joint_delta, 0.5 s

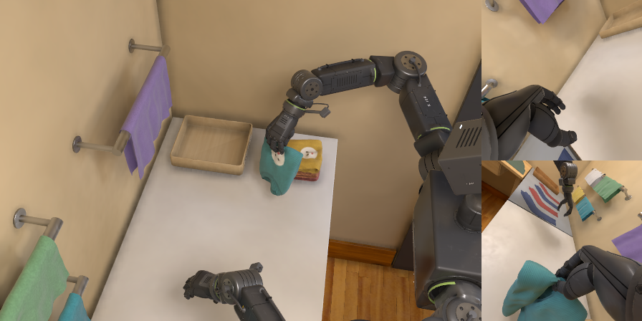R joints 128 72 -122 105 120 -58 -35, 489 -284 1057, 6 -2 -100, 50 87 1, 0, tips 12 30 104, 18 40 105, 3 40 106, -11 38 102, -23 40 91. L joints 98 46 -101 99 69 -49 40, 603 151 982, 7 -2 -100, -92 38 -7, 41, tips 13 -13 105, 18 -66 105, 3 -66 105, -11 -66 102, -23 -68 92. Torso joints 696. Base. Camera 410 707 2121, 13 -65 -75, -98 -19 0

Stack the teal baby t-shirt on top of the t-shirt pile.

R513604506495410552627500t506533483i497481490m501489494r500500499l500501501 L500500500500500500500501t500500500i500500500m500500500r500501501l500500500 B500500500
